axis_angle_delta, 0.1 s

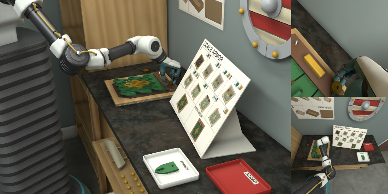R 467 -522 50, 0 -1 -100, 98 -22 0, 19, tips 14 29 124, 24 63 126, 6 63 126, -10 42 57, -22 41 51. Base. Camera -688 -1567 748, 62 65 -44, 71 -71 -4

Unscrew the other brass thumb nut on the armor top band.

position: -0.1 0.0 -0.1; rotation: 0.02 0.02 1.00 19.5; gripper: 0.4; thumb: 0.1 1.1 -0.3; index: -0.2 -0.8 -0.2; middle: 0.0 -0.5 -0.2; ring: 0.0 0.0 0.0; little: 0.0 0.0 0.0
base: 0.0 0.0 0.0
